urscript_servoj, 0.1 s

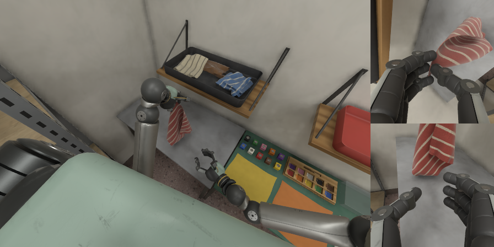R joints 43 37 -119 106 41 -12 119, 400 54 150, 54 79 -29, 84 -50 20, 34, tips 0 -26 145, 23 26 147, 0 25 147, -23 26 147. L joints 6 -4 6 138 -14 -106 13, 520 253 368, 61 6 -79, -78 -11 -61, 0, tips 0 6 143, 23 -3 144, 0 -11 147, -23 -3 144. Torso joints 851. Base. Head 23 54. Camera 121 28 827, 53 23 -81, 39 -92 0
servoj([0.7571, 0.6418, -2.0791, 1.8520, 0.7207, -0.2105, 2.0839]) # right
rq_move(187) # right
set_thumb([0.000, -0.026, 0.145]) # right
set_index([0.023, 0.026, 0.147]) # right
set_middle([0.000, 0.025, 0.147]) # right
set_ring([-0.023, 0.026, 0.147]) # right
servoj([0.1093, -0.0773, 0.1071, 2.4031, -0.2505, -1.8488, 0.2231]) # left
rq_move(255) # left
set_thumb([0.000, 0.006, 0.143]) # left
set_index([0.023, -0.003, 0.144]) # left
set_middle([0.000, -0.011, 0.147]) # left
set_ring([-0.023, -0.003, 0.144]) # left
set_torso([0.851])
set_base([0.000, 0.000, 0.0000])
set_head([0.3971, 0.9499])

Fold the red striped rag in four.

servoj([0.7359, 0.6113, -2.0469, 1.8477, 0.7293, -0.2590, 2.1051]) # right
servoj([0.1128, -0.0813, 0.1115, 2.4044, -0.2303, -1.8540, 0.2795]) # left
set_thumb([0.000, -0.001, 0.139]) # left
set_middle([0.000, -0.003, 0.143]) # left
set_ring([-0.023, -0.003, 0.143]) # left
set_head([0.3946, 0.9482])
